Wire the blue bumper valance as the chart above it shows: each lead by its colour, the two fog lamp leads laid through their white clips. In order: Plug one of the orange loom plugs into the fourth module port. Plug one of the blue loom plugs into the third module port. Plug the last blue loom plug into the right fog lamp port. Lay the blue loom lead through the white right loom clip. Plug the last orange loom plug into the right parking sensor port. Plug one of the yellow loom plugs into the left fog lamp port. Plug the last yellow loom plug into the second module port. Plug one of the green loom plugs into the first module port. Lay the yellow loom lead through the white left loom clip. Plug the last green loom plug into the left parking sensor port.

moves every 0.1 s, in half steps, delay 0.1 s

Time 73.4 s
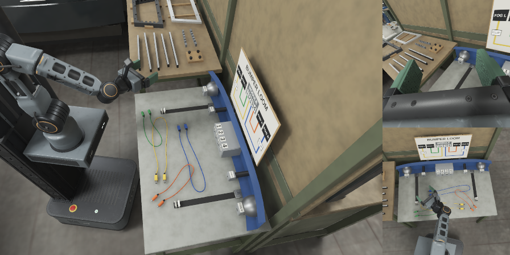C555 R455668437565508576576504435094e348624401

hold
B505500495
B517500483
B532499468
R506502497 B546498454
B553497447
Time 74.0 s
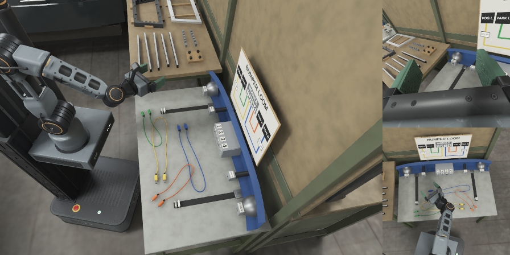C555 R473668423573508568568504427094e359624398

B555497446
B550498452
B540499463
B526499476
B511500491
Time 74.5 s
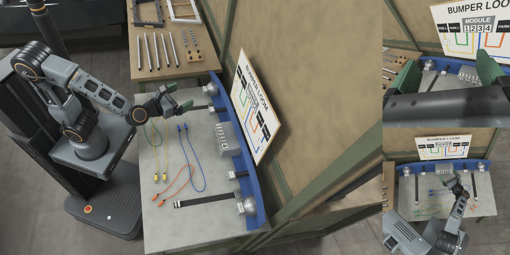C555 R495668400581508558558504418094e381624391

R496498504 B501500510
B499500527
R500500502 B500500542
B500500553
R500500502 B500500563
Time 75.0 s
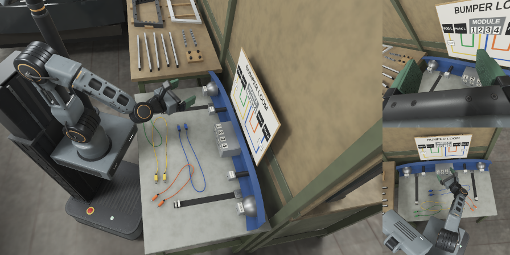C555 R493668413575508566566504425094e382624391

B500500570
B500500574
R500500500 B499500573
B499500569
B500500561
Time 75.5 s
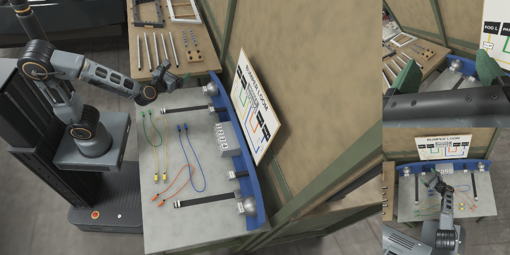C555 R484668444555508583583504445094e382624393

B501500550
B500500537
B500500522
R500500498
hold
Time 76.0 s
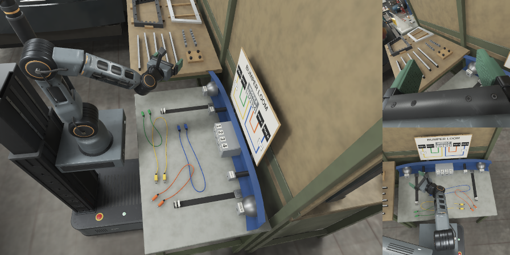C555 R477668456545508589589504455094e382624395

R502500498
hold
hold
hold
R500504496494498495500
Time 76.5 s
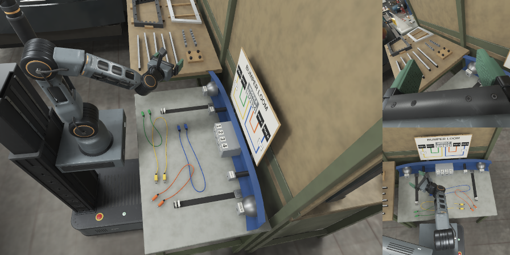C555 R478668456545508589589504455094e383624395

R501508492485496488495
R502514486474494477500
R500520480465490468491
R503526470456488463500
R504530464452486460495
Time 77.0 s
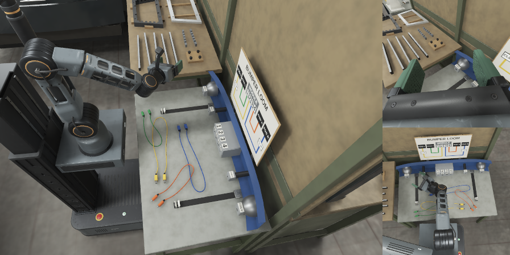C555 R478672451542521588589472464085e382624395

R504532460450482458500
R505532456448480460496
R505532452448480462500
R506530446448480462496
R506530442448478464500
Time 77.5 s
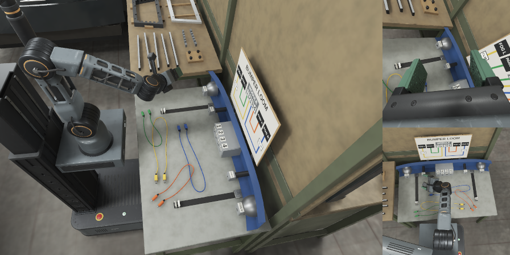C555 R480680439540546579574433502072e382624396

R507530438447476466495
R507528434447474468500
R506526430445472470496
R504524426445470472500
R505520422445470474495
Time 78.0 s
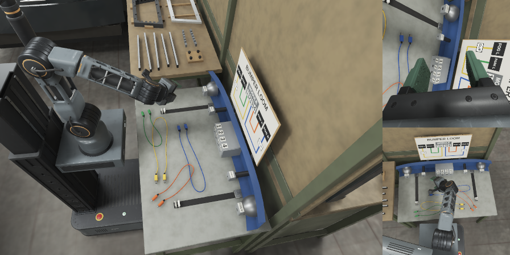C555 R481688419539571558541430558059e382624397

R505518418444470476500
R503516416444468480496
R502512412443466484500
R500510409443466486495
R496506407443466488500
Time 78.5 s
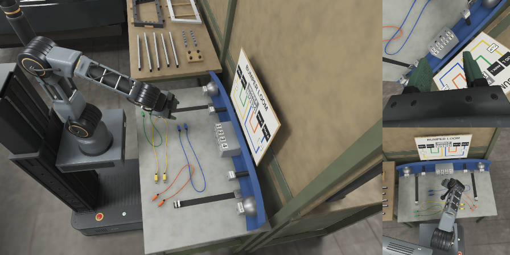C555 R482692395540587529507466594049e382624397

R495500405443466492495
R493494401442464496500
R493492403444464498497
R492490411447468502500
R490488424455474503500
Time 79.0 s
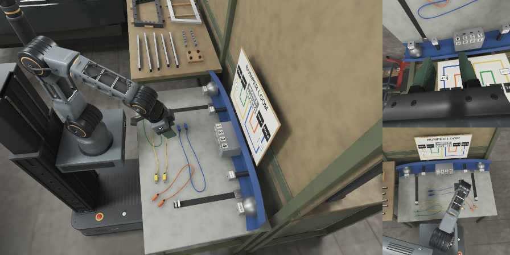C555 R480690370538592496475515596041e382624398

R492490445467482504500
R496492467479488504500
R500496486
hold
hold
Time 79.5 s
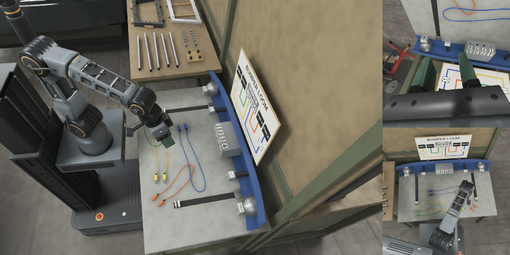C555 R479688364537592487468526591041e382624398

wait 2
R500502500
R500506500e498506500
R500516500e498518500
R500528500e498530500
R500540500e498538500
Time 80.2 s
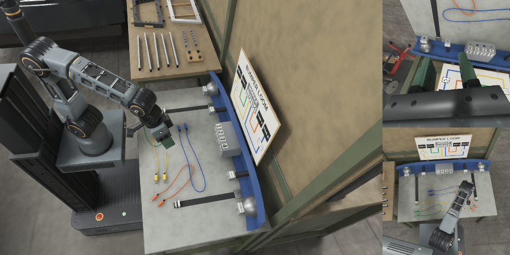C555 R479691364537592487468526591041e382627398

R500550500e500542500
R500554500e502544500
R500548500e500544500
R500546500e500544500
R500544500e500544500
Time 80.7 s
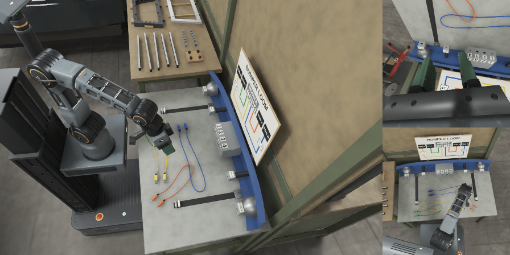C555 R479705364537592487468526591041e383639398

R500544500e500544500
R500542500e498542500
R500540500e498542500
R500540500e498542500
R500540500e498542500
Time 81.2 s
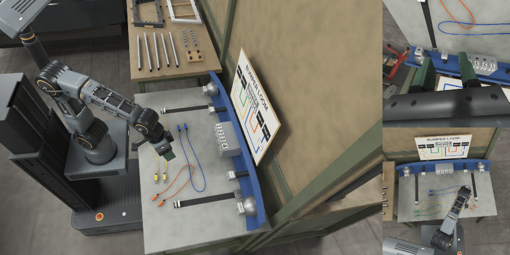C555 R479716364537592487468526591041e383650398

R500542500e500542500
R500540500e500542500
R500542500e500542500
R500542500e498542500
R500540500e498542500
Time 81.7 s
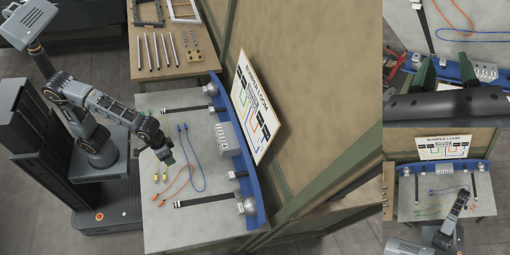C555 R479727364537592487468526591041e383661398

R500534500e498542502
R500524500e496538502
R500512498
hold
R500502500
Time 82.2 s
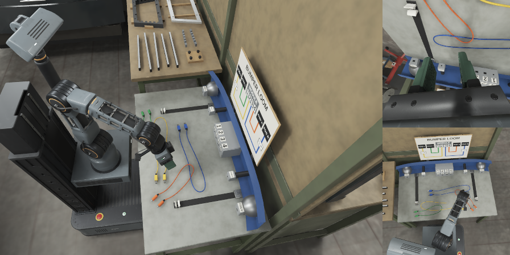C555 R479733364537592487468526591041e382668398

hold
hold
R496508496504516498500
R493514489510534497500
R490518483517548496500
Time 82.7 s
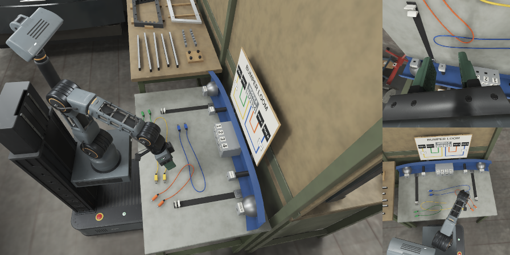C555 R478735363537592486479523595041e382668398

R488522481521556496500
R486524480523562496500
R486524480521562496500
R486522480521562496500
R486524480519564496500
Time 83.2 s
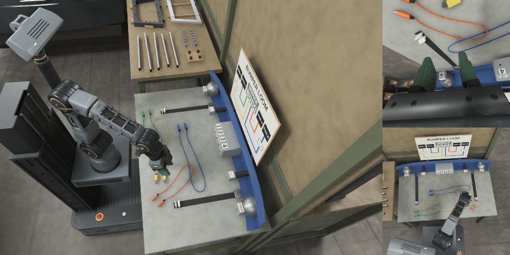C555 R475740358532593485528506596041e385668398

R486524480519564496500
R484524480518562498497
R484524480518564500500
R486524480516564500496
R486522480516564502500
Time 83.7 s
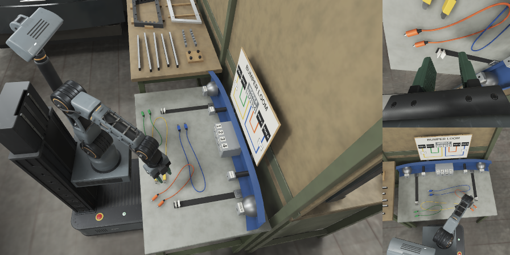C555 R470747352524596484580489559041e388668396

R486522482514564504500
R484524482514564504500
R484524482511564505496
R484522480509564507500
R484522482509564509500
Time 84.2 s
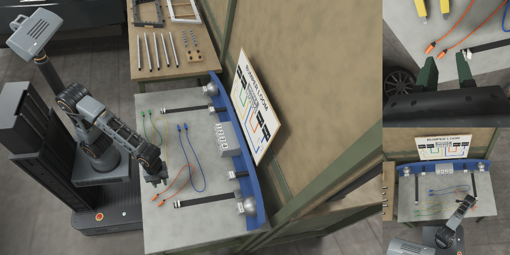C555 R467753348513598485599488508033e394668393

R484522482507566509500
R484522482505566509496
R486522482501564508500
R486522482499562510500
R488520485499554508500
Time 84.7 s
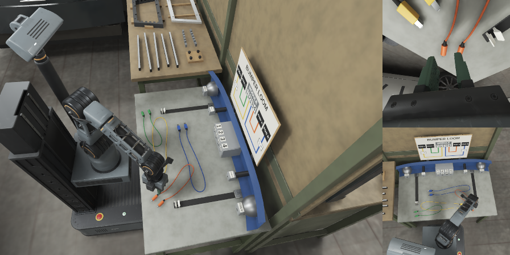C555 R463759343497599487587497450029e401669388

R489514487499542506500
R493506493500522504500
hold
hold
R500502500500500500500
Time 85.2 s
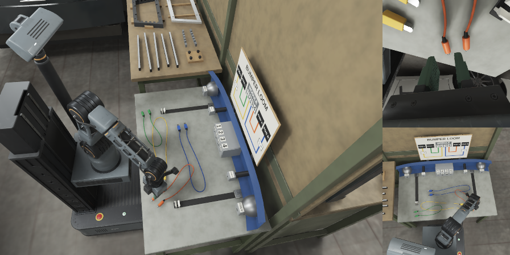C555 R461761341489599489572500430029e404670387

R502504500
R504522502500496500500
R506538503500490500500
R504544502
R502540502500496500500
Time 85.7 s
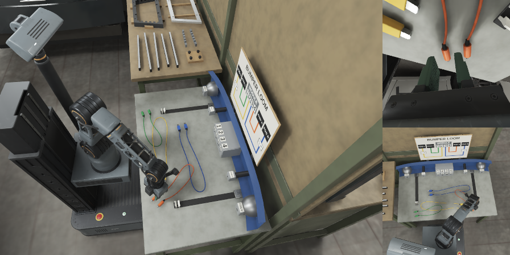C555 R462769341490599488575500433029e407671385

R502534500
R502528500
R500516500
hold
hold
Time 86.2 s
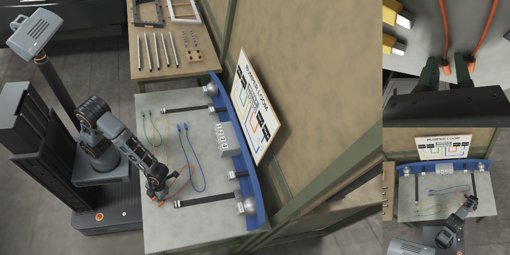C555 R462774342490599488575500434029e410672383

R500500500500500500471
hold
hold
hold
hold
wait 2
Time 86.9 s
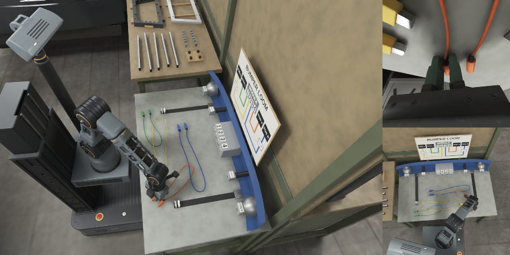C555 R462774342490599488575500434013e410672383

hold
R500474500
R502448500500496500500
R513430511500484496500
R528430523501468490500
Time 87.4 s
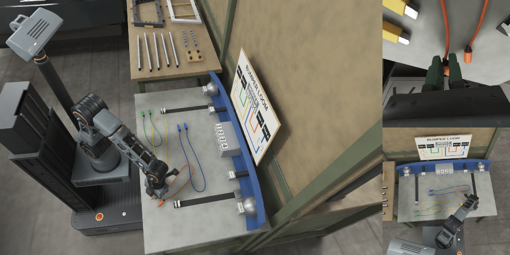C555 R463765342491599488578499438012e406670386

R540448537502452486500
R548470542502442484500
R553484544500438482500
R553488546496438481500
R553490546492438483500
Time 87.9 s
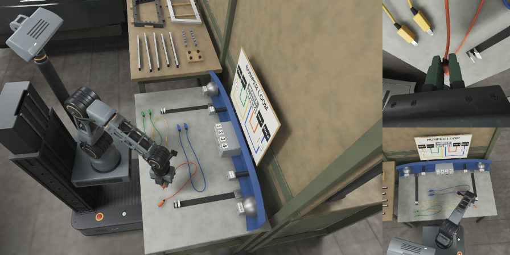C555 R475756353512598488598486484012e400669391

R553492546492438485500
R553492548489438487500
R553494548487438489500
R553496550487436492500
R553498550486436496500
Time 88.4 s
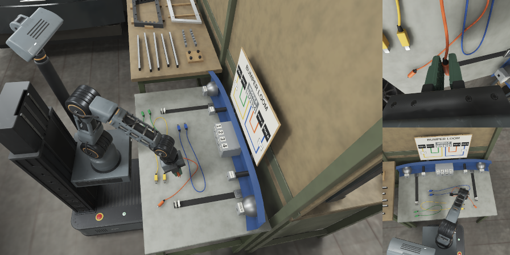C555 R489754366529595490588478542012e402669392

R553502550486436500500
R551504550485436504500
R549506550485438508500
R549508550487438511500
R549512550489436513500
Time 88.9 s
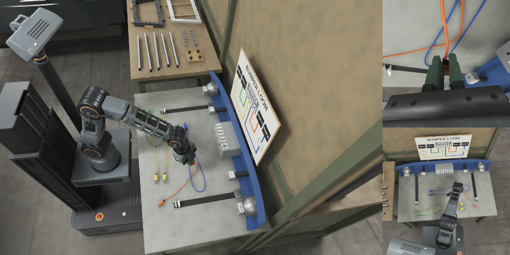C555 R503755380529596494550490586013e412672393

R547512549490436515500
R547512549492438515500
R549514548494438515500
R553518546496442514500
R556520542497450512500
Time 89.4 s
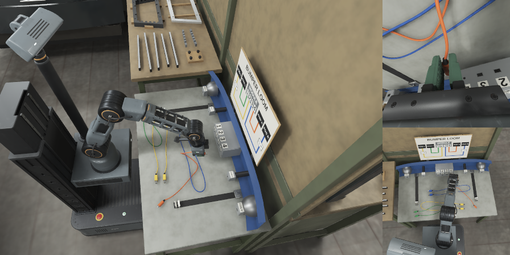C555 R516759393516599501496500600013e429679395

R553522530499470506500
R547522515500488502500
R528514505
R510504501500500498500
R500498500
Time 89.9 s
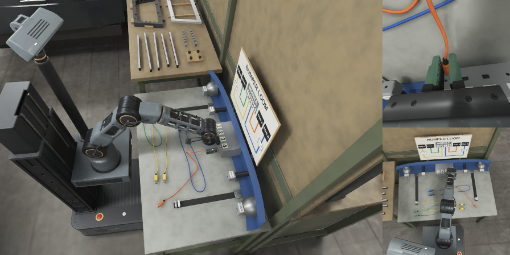C555 R526763397513599502481501598012e439686396

hold
R500500500
R504498496
R509498495
R509500493500500502500
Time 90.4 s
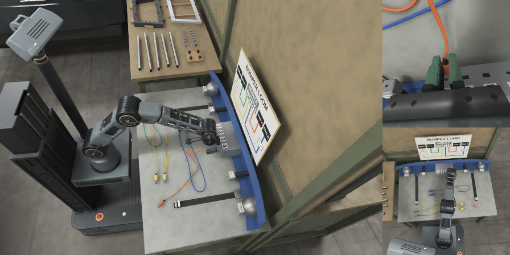C555 R526763397514599502482501598012e439686396

R509500495
R510500497
R512498497
R512500499
R512500501
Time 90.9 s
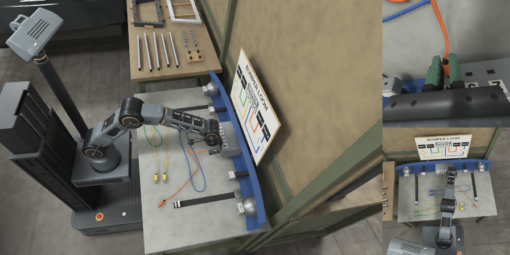C555 R529763396513599502482501598012e442688396

R512500503
R512498501
R514500502
R515500506
R515500506
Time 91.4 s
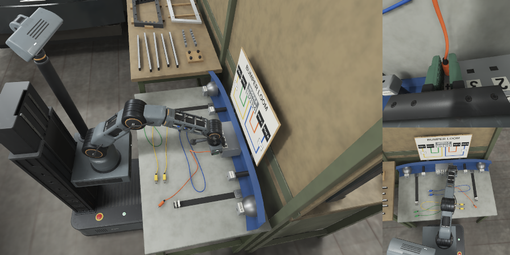C555 R531763396512599502482501598012e444691396

R515500506
hold
R509500505
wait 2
R508498505500500498514
R506498505502500498513
hold
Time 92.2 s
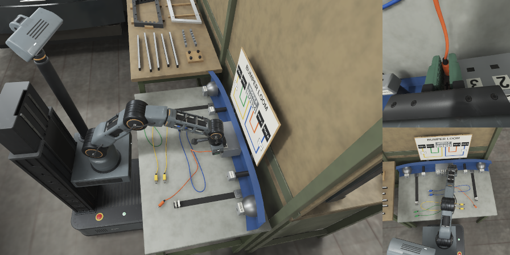C555 R532763396511599502482500598012e445691396

R506498505500498496500
hold
hold
hold
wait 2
R496474498
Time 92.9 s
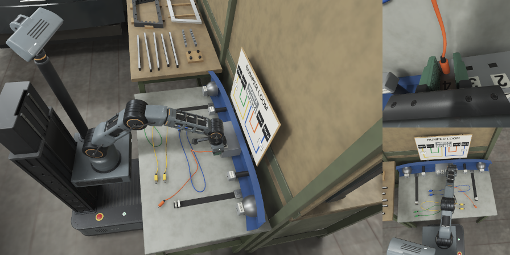C555 R533762397513599502481501598025e445691396

R486450498500498500500
R463438504500490496500
R444444514499476494500
R444466532497456488500
R453494547496442483500
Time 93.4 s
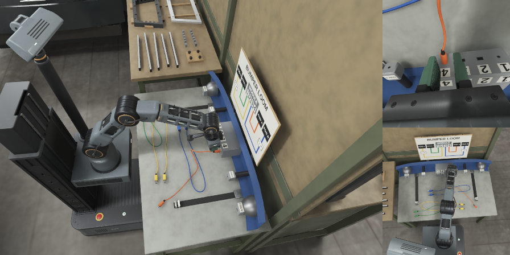C555 R524750398517599503469502595025e432681397

R460510556492434481500
R459510558492432481500
R459512558495432487500
R460514556498434496500
R457518558502434502500
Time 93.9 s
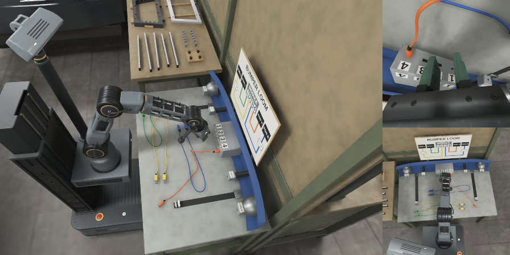C555 R513752413527596512422514560025e421675400

R458518556505434507500
R458518556511434511500
R460518554517436514503
R460516552521440514500
R460514548523442513500
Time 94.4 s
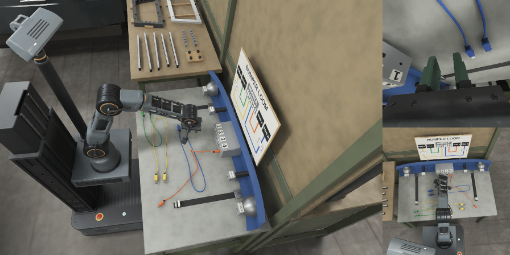C555 R502757428507595531400505506025e423676401

R467514541521450510500
R474510533519462506500
R486506519512480503500
hold
R500500500
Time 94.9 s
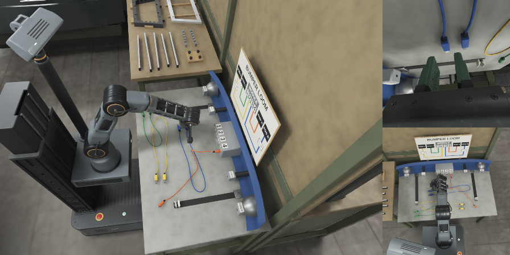C555 R495760436488589544404500473028e426678402

hold
R500502502
R497520510500498500500
R496540518500496500500
R496548516500496502500
R499542510
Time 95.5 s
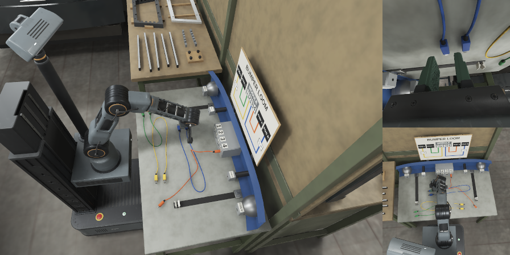C555 R495765439487589543404500472028e429680404

R499536506
R500530502
R500518500
R500506498
hold
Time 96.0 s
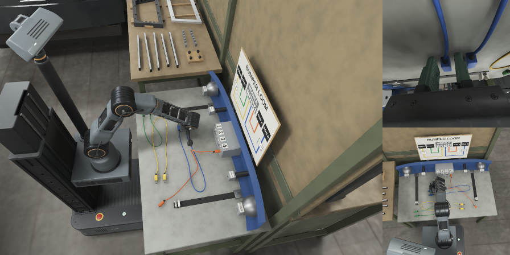C555 R495773440487589543404500471028e432681405

R500502498500500500472
hold
hold
hold
hold
hold
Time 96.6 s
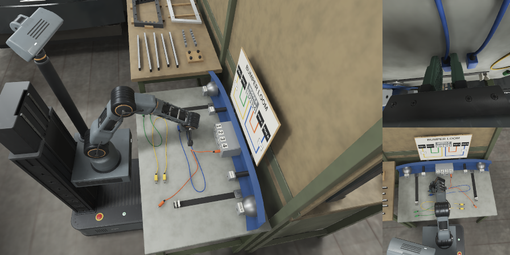C555 R495773440487589544404500471013e432681404

R498502500
hold
hold
R498476500
R500448498498502500500
R509428489487512492500
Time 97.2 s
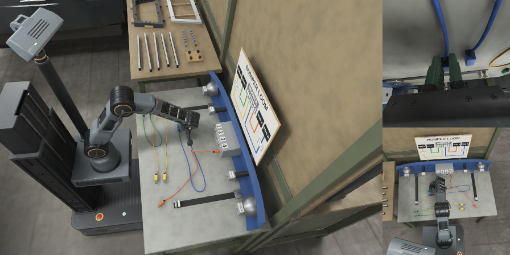C555 R495767440487589543404500472013e429680404

R519430478475524487500
R524448468468534482500
R529470461464542478500
R531484459463546474500
R531488459463546470500
